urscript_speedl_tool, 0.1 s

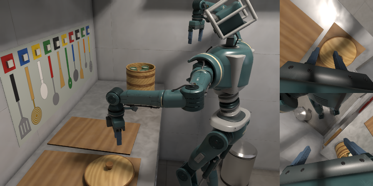R 348 261 1379, 0 100 0, -69 0 -73, 110. L -93 582 791, 1 100 0, 27 0 -96, 46. Base. Camera 711, 0 41 91, 100 -1 0

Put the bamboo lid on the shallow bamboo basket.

speedl(in_tool([0.000, 0.000, 0.000, 0.00, 0.00, 0.00]), a=5) # right
rq_move(0) # right
speedl(in_tool([-0.150, 0.183, 0.035, 0.02, -0.02, -0.63]), a=5) # left
rq_move(149) # left
set_base([0.000, 0.000, 0.00])
